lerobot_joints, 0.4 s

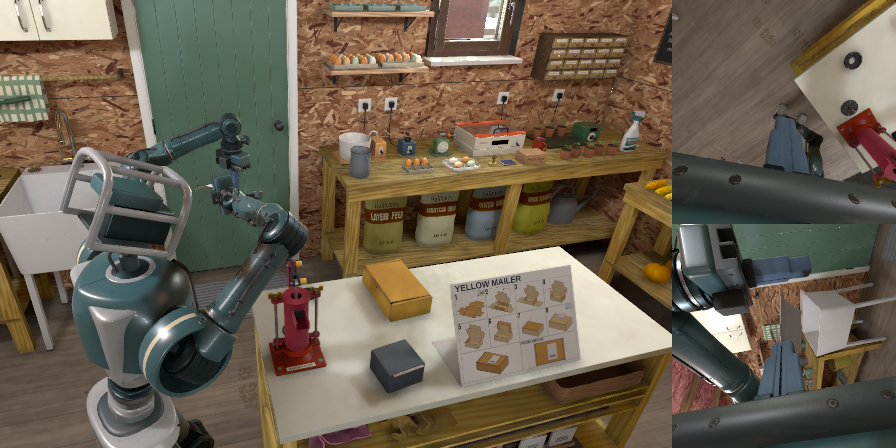R joints 127 -1 -105 92 0 -6 33, 392 289 460, 20 96 -18, 6 -20 -98, 0. L joints 129 48 -106 73 110 -110 -140, 487 348 413, 0 0 -100, 26 -97 0, 0. Torso joints 461. Base. Camera -197 -928 1090, 58 65 -50, 76 -65 3
{"right_j1.pos": 127.2, "right_j2.pos": -1.5, "right_j3.pos": -105.4, "right_j4.pos": 91.7, "right_j5.pos": -0.1, "right_j6.pos": -6.0, "right_j7.pos": 33.4, "right_grip.pos": 0, "left_j1.pos": 128.6, "left_j2.pos": 48.1, "left_j3.pos": -105.9, "left_j4.pos": 72.8, "left_j5.pos": 110.5, "left_j6.pos": -110.4, "left_j7.pos": -140.2, "left_grip.pos": 0, "t1.pos": 461.5, "forward.pos": 0.0, "left.pos": 0.0, "turn_left.pos": 0.0}

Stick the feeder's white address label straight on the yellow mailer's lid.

{"right_j1.pos": 127.2, "right_j2.pos": -1.5, "right_j3.pos": -105.4, "right_j4.pos": 91.7, "right_j5.pos": -0.1, "right_j6.pos": -5.9, "right_j7.pos": 33.4, "right_grip.pos": 0, "left_j1.pos": 128.6, "left_j2.pos": 48.1, "left_j3.pos": -105.9, "left_j4.pos": 72.8, "left_j5.pos": 110.5, "left_j6.pos": -110.4, "left_j7.pos": -140.2, "left_grip.pos": 0, "t1.pos": 461.5, "forward.pos": -1.5, "left.pos": 13.8, "turn_left.pos": -3.8}
